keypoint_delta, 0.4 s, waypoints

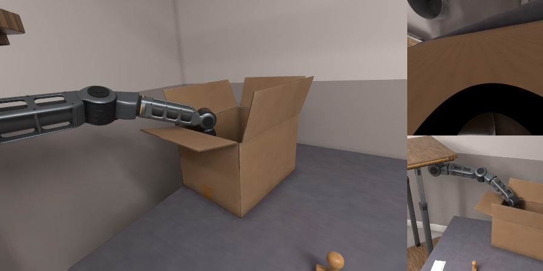R -9 408 743, 0 100 9, 70 -6 71, 60. Camera 1219, -3 33 94, 100 8 0

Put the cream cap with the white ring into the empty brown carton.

R508345496500501500500500499
